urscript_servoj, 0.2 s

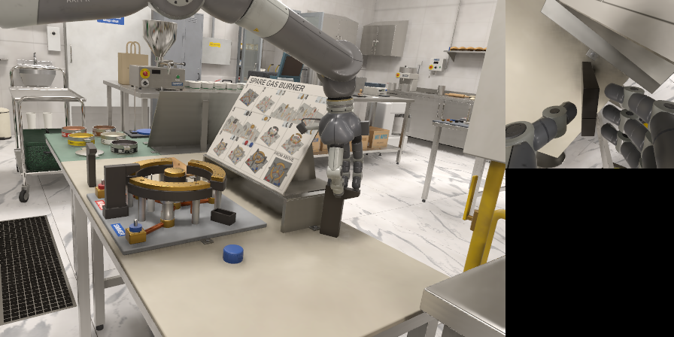R joints 8 71 11 41 -34 71 -54, 857 -73 137, 15 -6 -99, 80 59 8, 33, tips 0 -29 176, 30 27 178, 0 27 178, -30 27 178. Torso joints 844. Base. Camera 211 -740 405, 49 83 -27, 87 -49 8
servoj([0.1372, 1.2435, 0.1835, 0.7107, -0.6010, 1.2372, -0.9456])
rq_move(199)
set_thumb([0.000, -0.029, 0.176])
set_index([0.030, 0.027, 0.178])
set_middle([0.000, 0.027, 0.178])
set_ring([-0.030, 0.027, 0.178])
set_torso([0.844])
set_base([0.000, 0.000, 0.0000])

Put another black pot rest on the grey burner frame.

servoj([0.1377, 1.2553, 0.1839, 0.7135, -0.5969, 1.2155, -0.9361])
set_thumb([0.000, -0.030, 0.176])
set_base([0.000, 0.000, -0.0002])
